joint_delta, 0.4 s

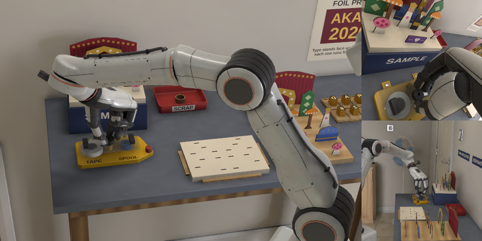R joints -10 29 79 -67 102 82, 669 -30 61, 0 -1 -100, -10 -99 1, 23, tips 14 45 176, 34 88 177, 9 91 178, -15 61 80, -31 59 72. Torso joints 337. Camera -136 987 1025, 41 -71 -58, -85 -52 4

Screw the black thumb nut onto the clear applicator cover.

R500483447465579421529t506484501i500516501m500514500r500497510l502496506
